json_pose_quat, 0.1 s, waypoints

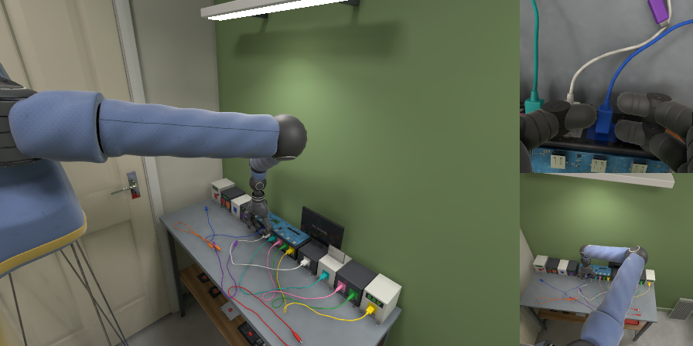R 803 -220 48, 3 -2 -100, 9 100 -2, 18, tips 0 -21 158, 15 20 160, -15 20 160. Base. Camera 36 -882 814, 69 60 -41, 66 -75 1
{"arm": {"position": [0.803, -0.220, 0.048], "rotation": [0.015, 0.044, 0.999, -0.009], "gripper": 0.018, "thumb": [0.000, -0.021, 0.158], "index": [0.015, 0.020, 0.160], "middle": [-0.015, 0.020, 0.160]}, "base": [0.000, 0.000, 0.000]}

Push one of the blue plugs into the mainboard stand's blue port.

{"arm": {"position": [0.796, -0.219, 0.061], "rotation": [0.009, 0.044, 0.999, -0.004], "gripper": 0.020, "thumb": [0.000, -0.023, 0.159], "index": [0.015, 0.019, 0.160]}}
